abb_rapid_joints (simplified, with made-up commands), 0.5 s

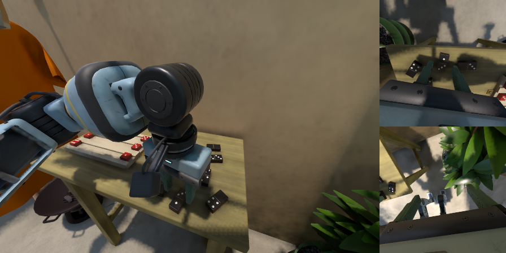R joints 161 43 -73 106 -61 115 -108, 484 -209 174, 0 0 -100, 0 -100 0, 110. L joints 144 34 -74 121 106 -104 83, 459 119 44, 0 0 -100, 13 99 0, 45. Torso joints 76. Base. Camera 313 34 296, 80 33 -50, 38 -92 0
T_ROB_R: MoveAbsJ [160.8,43.3,-73.3,106.2,-61.0,115.4,-107.8], v10, fine, tool0;
T_ROB_R: g_MoveTo 110.0;
T_ROB_L: MoveAbsJ [144.1,34.2,-73.7,121.1,106.4,-104.2,82.7], v10, fine, tool0;
T_ROB_L: g_MoveTo 44.5;
Set_torso [76.2];
Set_base [0.0,0.0,0.0];

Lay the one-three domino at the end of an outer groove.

T_ROB_L: MoveAbsJ [141.5,34.8,-75.2,122.7,103.3,-102.6,83.1], v50, fine, tool0;
